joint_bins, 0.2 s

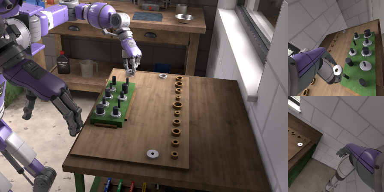R joints 29 116 21 112 104 -66 32, 457 -337 325, 0 0 -100, 100 0 0, 96, tips 15 -12 123, 21 106 124, 4 106 125, -13 107 122. L joints 112 90 -84 112 103 -55 -23, 445 346 120, 0 0 -100, -77 64 0, 21, tips 15 -22 124, 15 -71 125, 6 -45 63, -10 -43 55. Torso joints 413. Base. Camera 742 -783 690, -17 84 -51, 97 22 4

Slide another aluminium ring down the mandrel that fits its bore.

128 128 128 128 128 128 128 255 128 128 128 128 128 128 128 128 128 128 128 128 128 128 128 128 128 128 127 14 128 128 128 128 128 128 128 128 128 128 128 128 128 128 128 128
